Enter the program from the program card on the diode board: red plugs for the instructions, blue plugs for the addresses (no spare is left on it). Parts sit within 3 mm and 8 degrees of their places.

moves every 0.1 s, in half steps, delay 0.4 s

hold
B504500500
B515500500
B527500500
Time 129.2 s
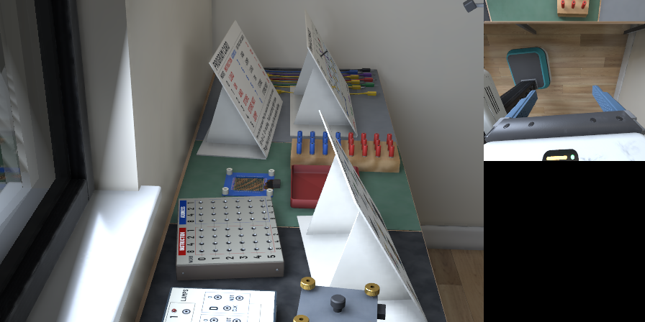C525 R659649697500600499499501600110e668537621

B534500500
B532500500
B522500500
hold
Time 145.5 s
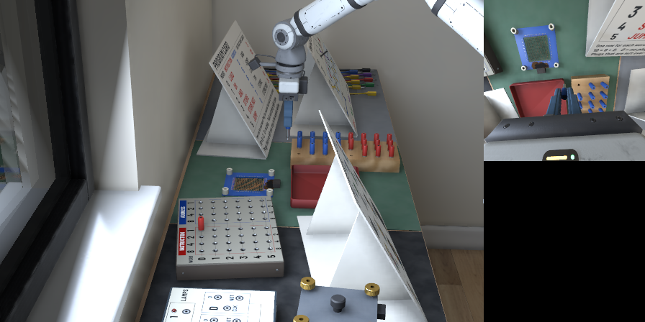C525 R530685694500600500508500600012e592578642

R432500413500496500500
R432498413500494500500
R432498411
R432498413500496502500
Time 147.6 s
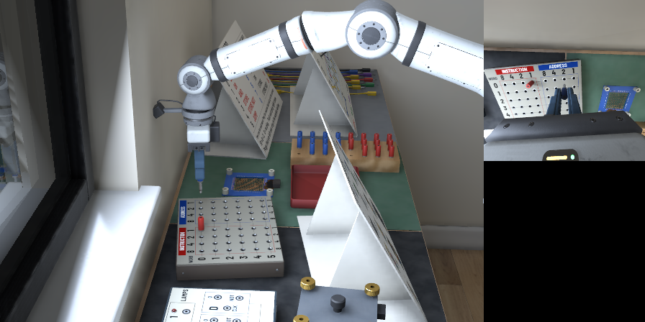C525 R479688630500600500496500600012e565598610

R500538500
R500542500
R500540500
R500530500
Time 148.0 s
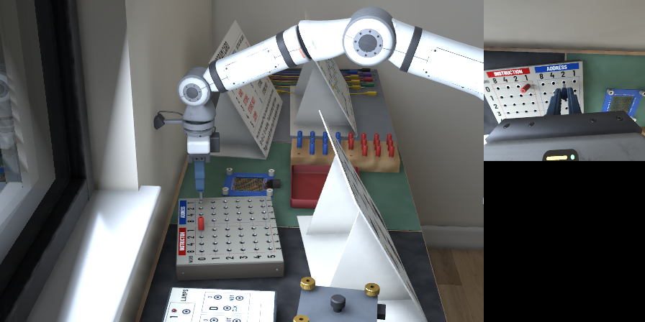C525 R479697630501600500496500600012e563603611

hold
R500504500
hold
hold
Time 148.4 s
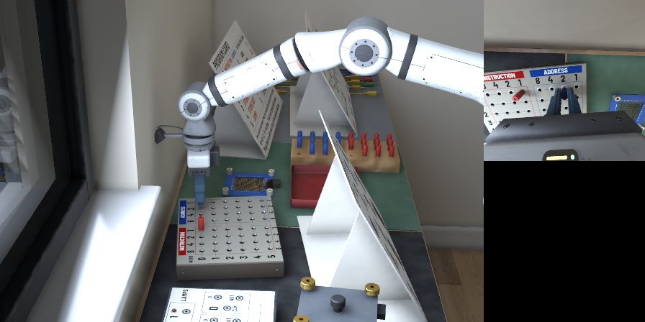C525 R479704630501600500496500600012e562607611

R500500500
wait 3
R500500500500500500510
R500500500500500500506
hold
hold
R500492500
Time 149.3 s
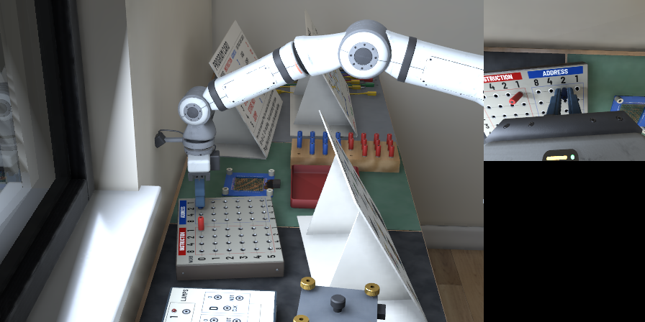C525 R479705630500600500496500600012e562608611

R500478500
R502464500
R502456500
R509456509
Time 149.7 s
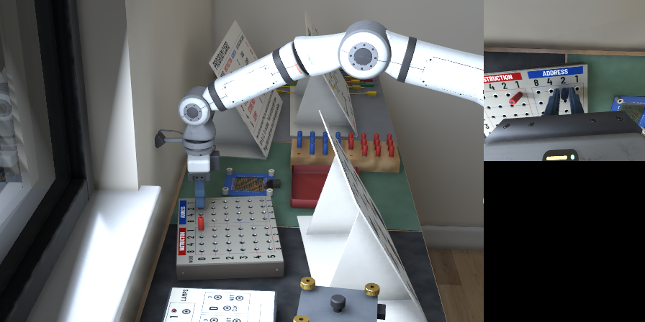C525 R479705630501600500496500600018e562608611

R527462529
R548470554500502500500
R566482572500504500500
R575494583500506500500
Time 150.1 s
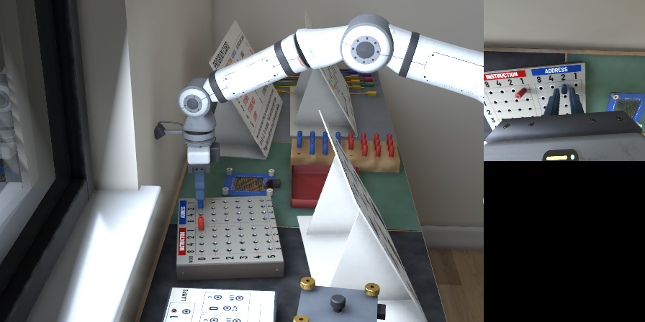C525 R479698630500600500496500600018e563603611

R578500588500506500500
R580500588500506500500
R581500586
R581500586500504500500
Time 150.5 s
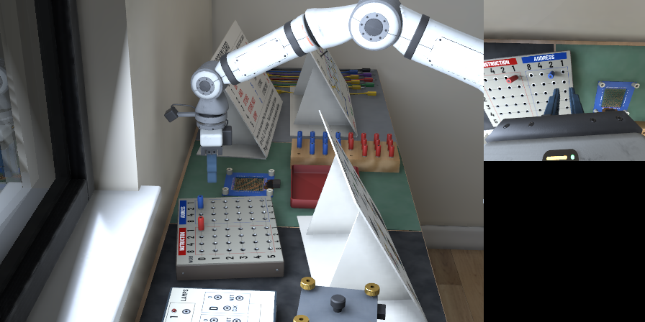C525 R490693642500600500498500600018e570591618

R578502588500506500500
R578502588
R580502588500504498500
R580500588500504498500
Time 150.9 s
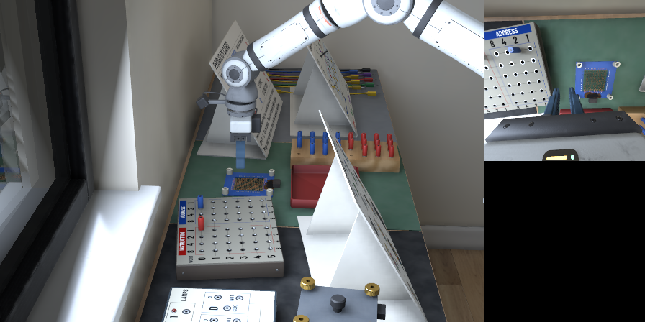C525 R506693659500600500501500600018e578583627

R580500588500506498500
R579502586502506500500
R579504586502506500500
R577506583
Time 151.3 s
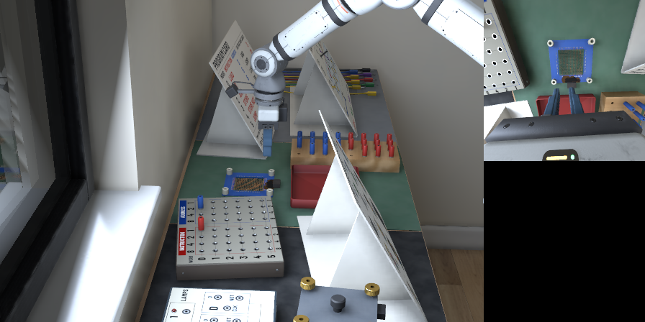C525 R522694677500600500505500600018e586580637

R568514574500504498500
R554520559
R534522536500502500500
R518520520
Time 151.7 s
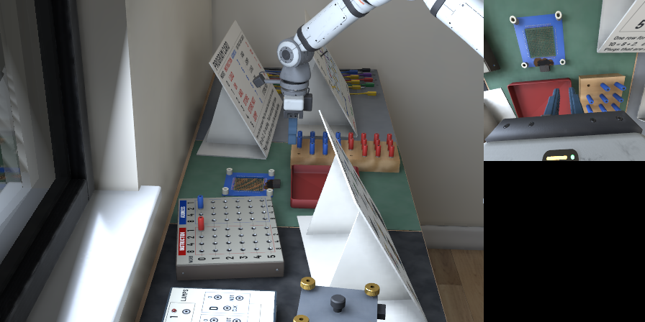C525 R538694694500600500509500600018e595579646

R507512507
hold
R500498500
hold
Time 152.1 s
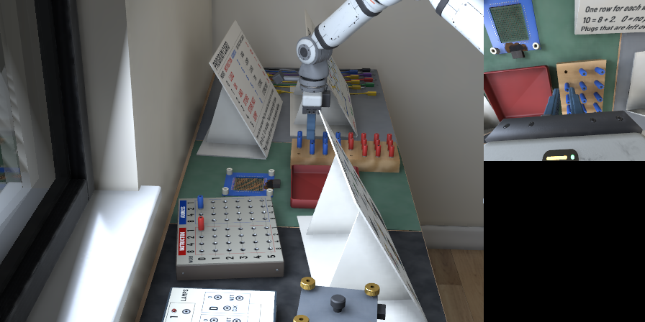C525 R548698705500600499510501599018e598581652

hold
R500510500
R500520500
R500528500
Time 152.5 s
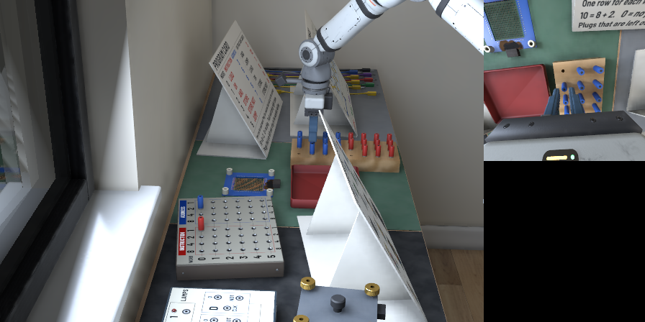C525 R549699705500600500510500599018e598582652

R500530500
R500526500
R500520500
R500510500
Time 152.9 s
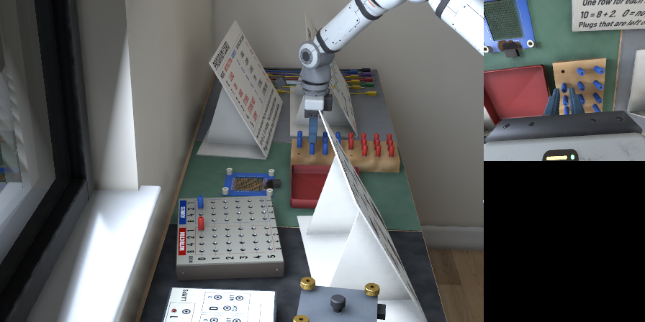C525 R549702706500600500510500599018e597584653

R500504500
hold
hold
R500498500500500500482
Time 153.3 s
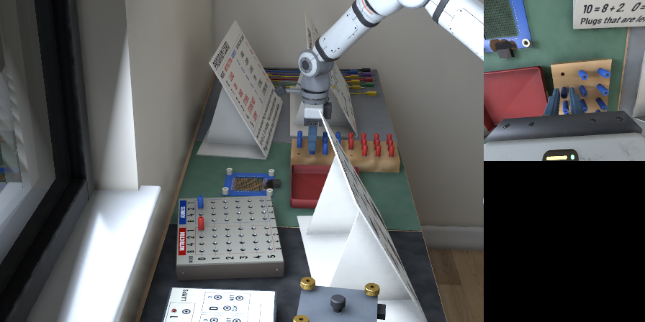C525 R549706705500600500510500599018e596586654

hold
hold
hold
R500496500
R500476500
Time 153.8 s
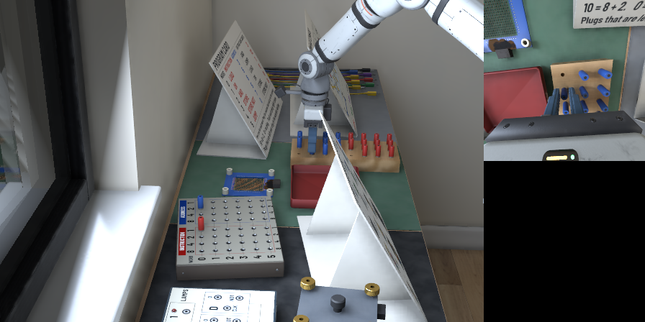C525 R548707705500600500510500599016e596587654

R500452500
R502426500
R498416496
R478422477
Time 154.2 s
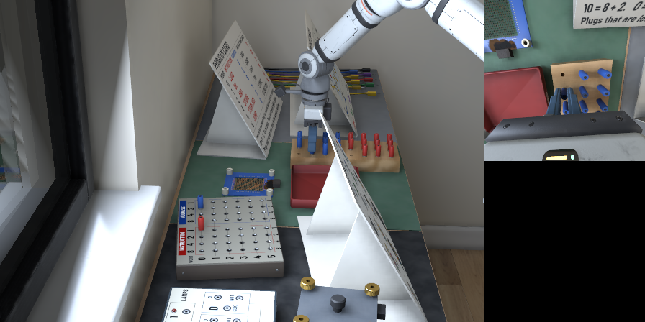C525 R548706705500600500510500599012e596586654

R455440454500498498500
R435464436500496498500
R426482427500494500500
R422494422
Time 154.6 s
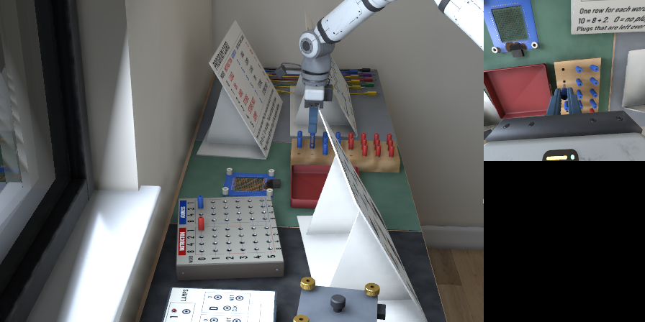C525 R547690704500600500510500599012e599577649

R421498420500496502500
R421498420500494500500
R420498422498494500500
R420498422498494500500
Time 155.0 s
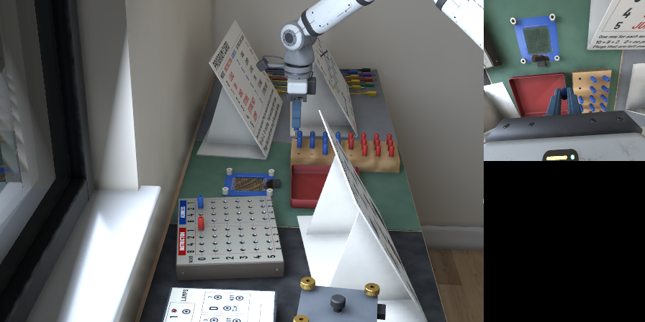C525 R533685690500600500507500600012e593575641

R420500422
R423500420500496502500
R423500420500496502500
R423500420500494500500
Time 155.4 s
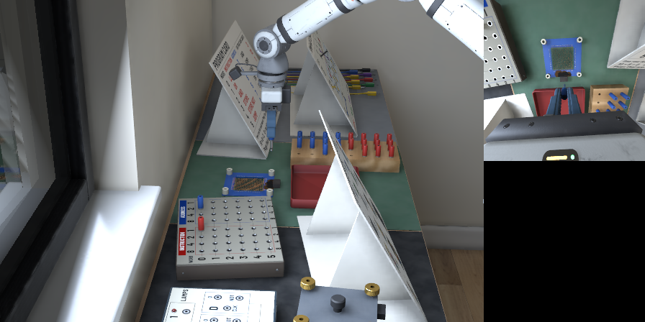C525 R516685674501600500503500600012e585578633

R420498422500494500500
R420500422
R424502425500496502500
R432506430500494502500
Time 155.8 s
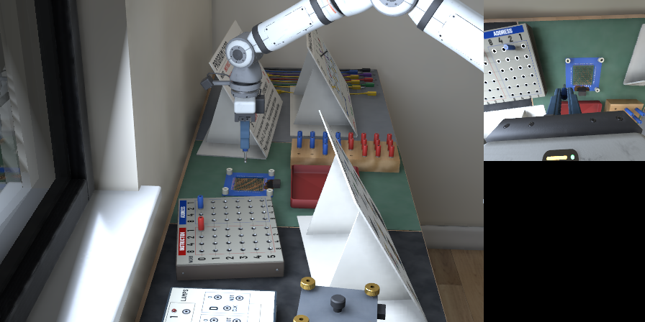C525 R500685658501600500500500600012e576584624

R440510441
R458516459
R477518477
R491510491498498500500
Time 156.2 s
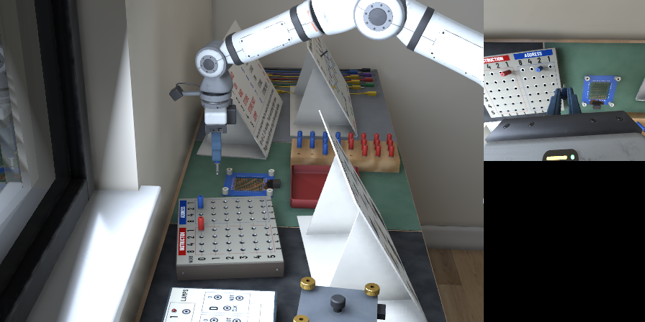C525 R485685643500600500497500600012e568594617

R496502498
hold
hold
R502524500
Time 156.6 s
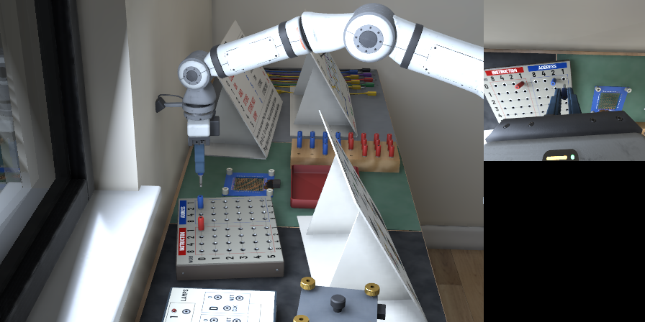C525 R479688637500600500496500600012e565602614

R502548500
R500556500
R498542500
R500538500
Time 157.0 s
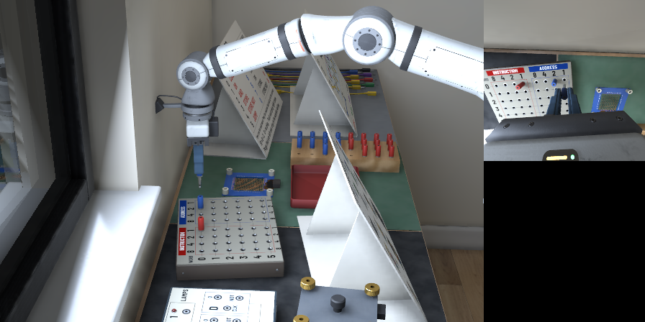C525 R479689637500600500495500600012e564603614

R500540500
R500538500
R500530500
R500514500
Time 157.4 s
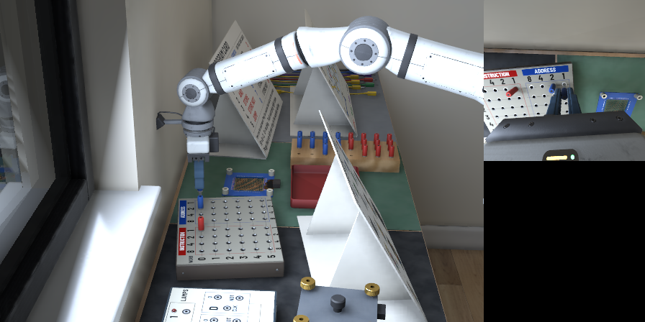C525 R479699637500600500495500600012e563609614

hold
hold
R500500500
hold
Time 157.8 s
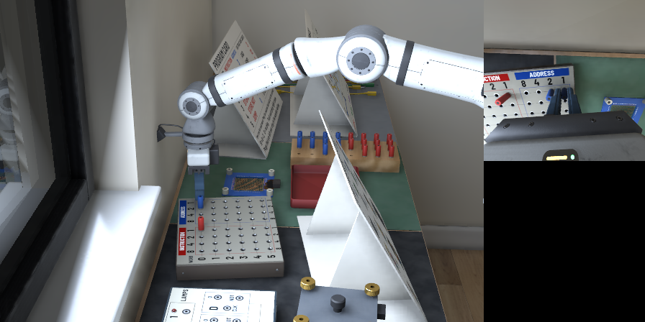C525 R479705637500600500495500600012e562612615

hold
hold
R500500500500500500510
R500500500500500500506
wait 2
R500494500
R500480500
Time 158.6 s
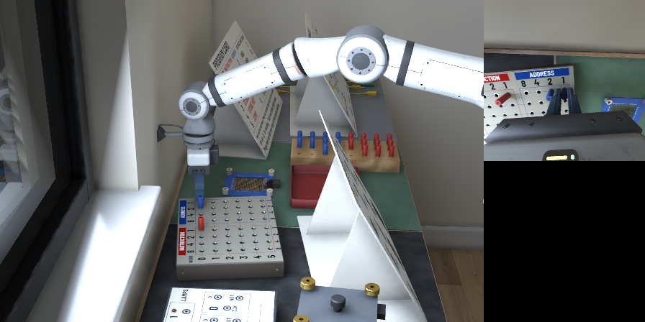C525 R479705637501600500495500600012e562612615

R502466500
R502456500
R511454505
R532462520500502500500
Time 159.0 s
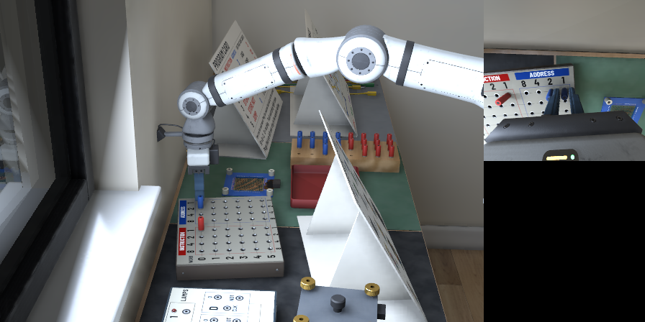C525 R478704637501600500495500600018e562611615

R558470537
R581482552500504500500
R592492559500504500500
R597500562500504500500
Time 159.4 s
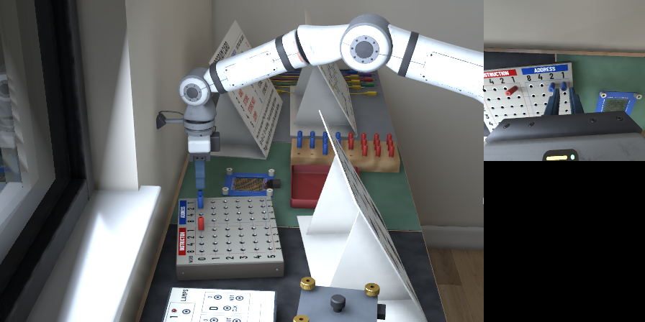C525 R481696639500600500496500600018e565603615

R597500562500504500500
R597500562502504498500
R595500562502504498500
R595500562500504500500
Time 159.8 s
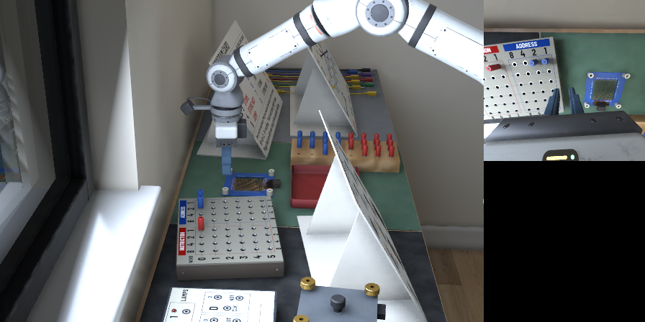C525 R499693650500600500498500600018e574587621

R597500562500504500500
R597500562500504498500
R596500560500504498500
R595500562500504500500
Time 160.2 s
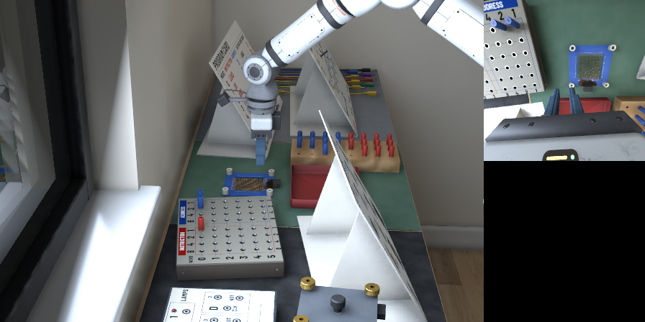C525 R518693662500600500501500600018e583576628

R597500562500504500500
R597500562500504498500
R596502560500504498500
R595502562500504500500
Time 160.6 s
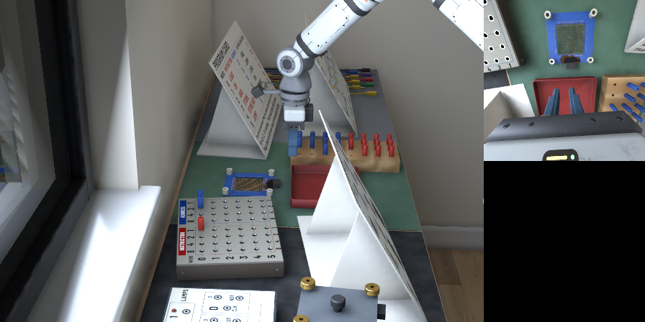C525 R536693673500600500504500600018e591571633

R597502562500504500500
R597502562502504498500
R592506557502504498500
R581514552500504498500
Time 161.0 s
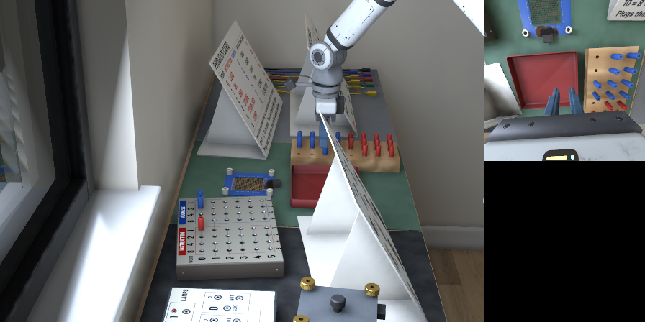C525 R555694685500600500507500600018e601567640

R564522540
R541524527500502500500
R522518515
R509510505
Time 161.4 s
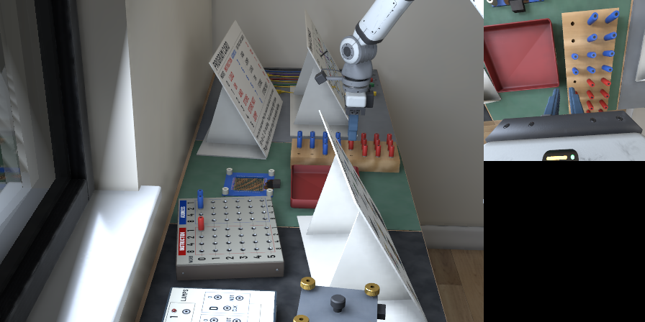C525 R577695698500600500510500600018e613566649

hold
hold
hold
R498508500
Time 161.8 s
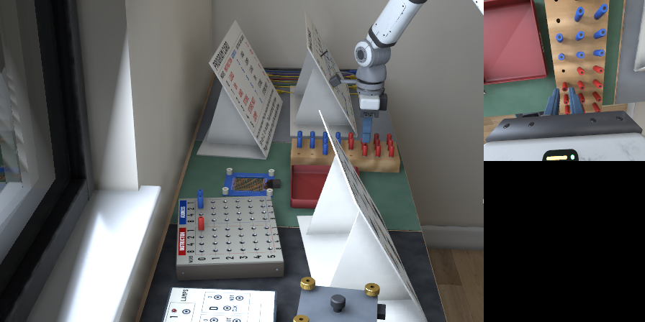C525 R583699702500600500511500599018e615567652

R498518500
R498528502
R500530502
R500528500
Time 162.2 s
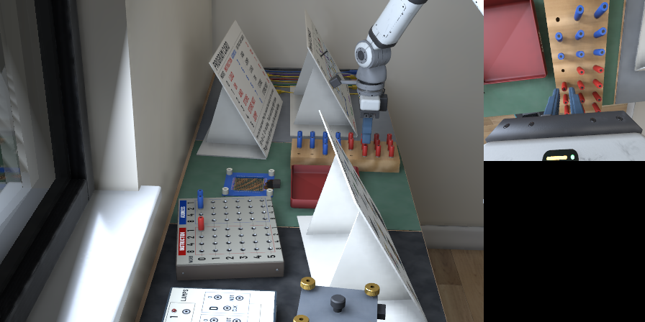C525 R583699702500600500511500599018e615568653

R500520500
R500510500
hold
hold
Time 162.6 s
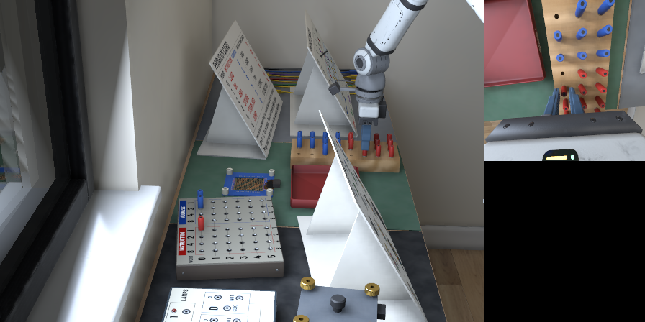C525 R582705702500600500511500599018e613571655

R500500500500500500482
hold
hold
hold
R500496498
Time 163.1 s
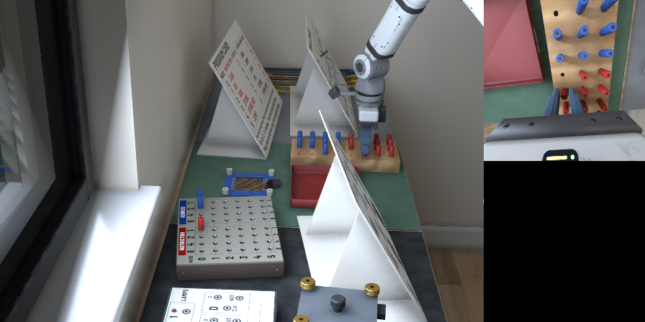C525 R582707702500600500511500599018e613572656

R500476498
R500452500
R502426500
R498414496
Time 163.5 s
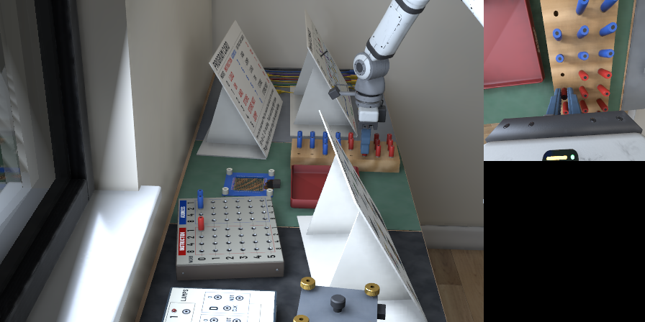C525 R582707702500600500511500599012e613573656

R476420479
R451436458500502500500
R429458439
R420472430500502500500
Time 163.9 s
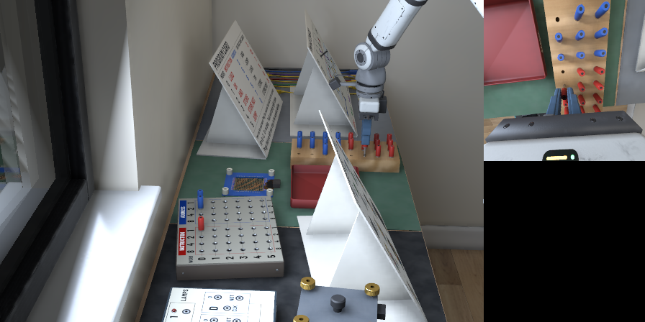C525 R582698702500600500511500599012e615567652

R416484426498504500500
R414488424
R414490424
R414490426500502502500
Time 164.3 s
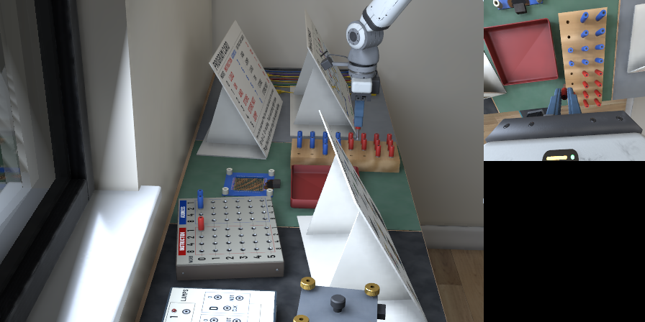C525 R572684693500600500512500599012e612559640

R414490426
R414490424500504500500
R414490424
R419492422
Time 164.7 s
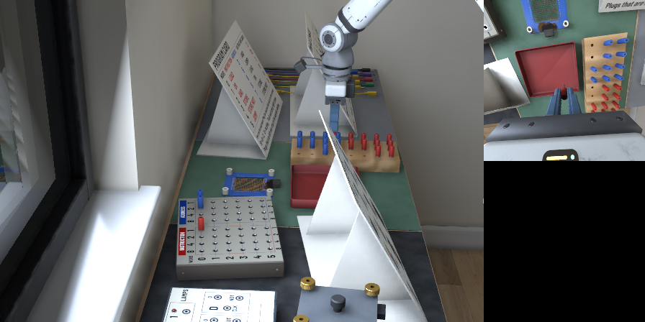C525 R557682680501600500513500599012e606559634

R423492418498496502500
R428492413498494502500
R432494409500492502500
R434498408500492500500
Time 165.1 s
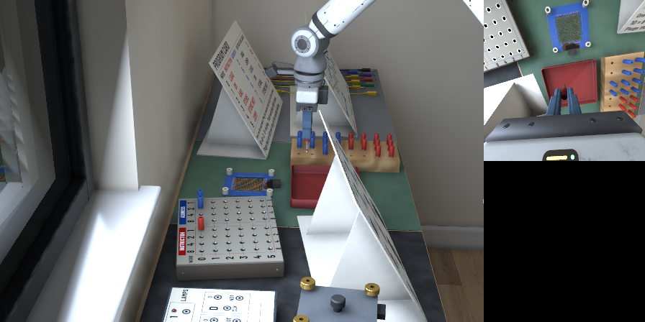C525 R539680664501600500516499599012e598560626

R436504406500492500500
R436508406498492500500
R438510406498492502500
R439512404500492502500
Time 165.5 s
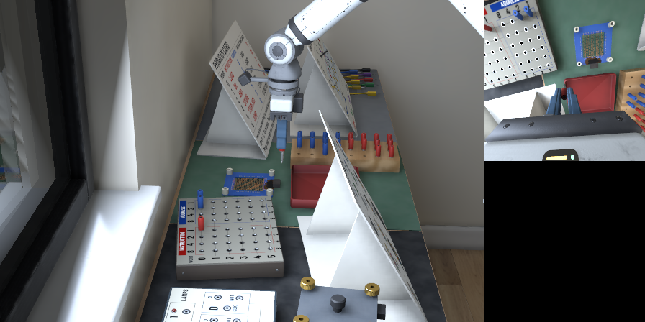C525 R522679645500600500511500599012e589563615

R439512404500492500500
R439512404500492500500
R438512406498492500500
R440514408500492502500
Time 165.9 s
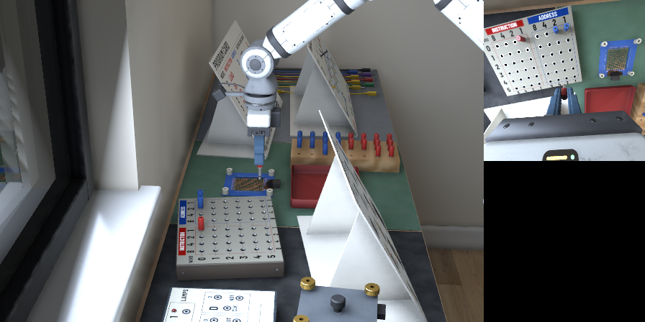C525 R509680626500600500506500600012e582568606

R447518417500492502500
R456520430500494502500
R469520452498496500500
R481518470
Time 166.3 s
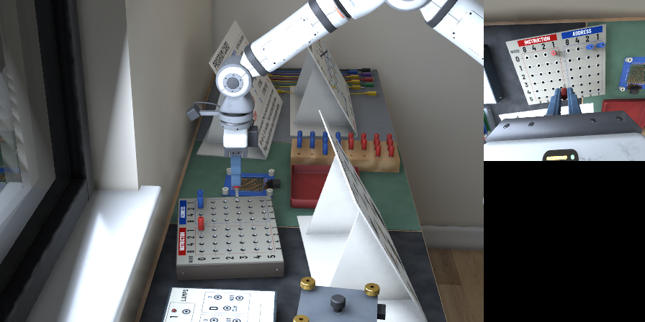C525 R496683606501600500500500600012e574576596

R491512487
hold
hold
hold
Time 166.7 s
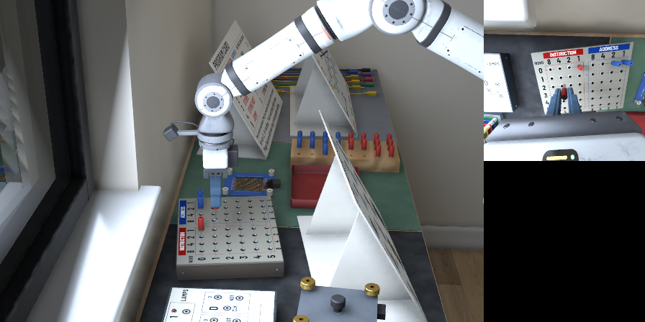C525 R488687594501600500496500600012e569583591

hold
R504522500
R506546501
R504554500500498500500
R500542502
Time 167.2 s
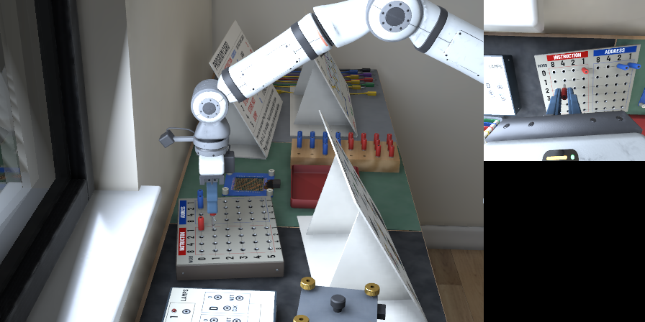C525 R487688593500600500496500600012e569584591

R500538502
R502540500
R500538500
R500530500
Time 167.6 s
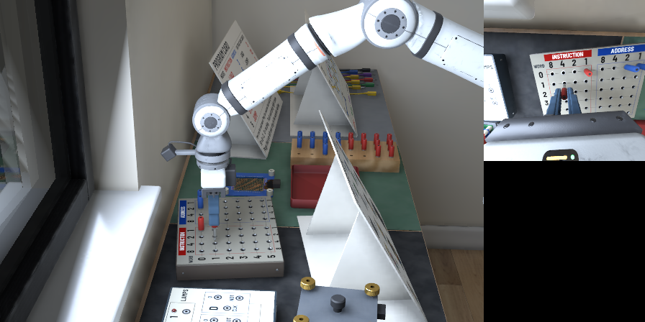C525 R488697593500600500495500600012e567588591

hold
hold
R500502500
hold
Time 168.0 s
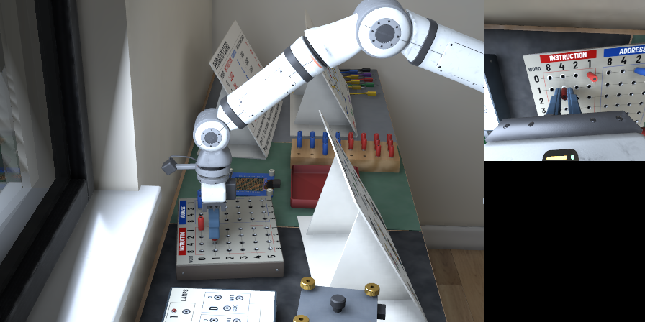C525 R488705593500600500495500600012e565593591

R500502500500500500510
R500502500500500500506
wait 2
R500496500
R502482500
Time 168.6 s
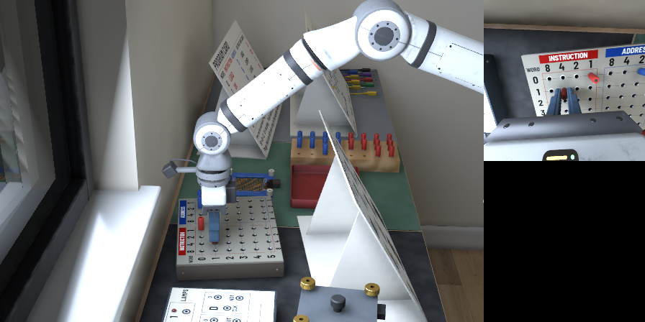C525 R488705593500600500495500600012e564593591

R502464500
R500454500
R504454504
R513462528500496500500
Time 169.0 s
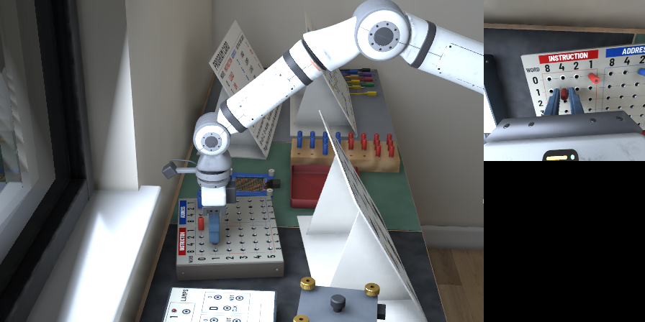C525 R488704593500600500495500600018e565592591

R526468557500490500500
R538480585500486500500
R545490598500482500500
R548496604502480500500
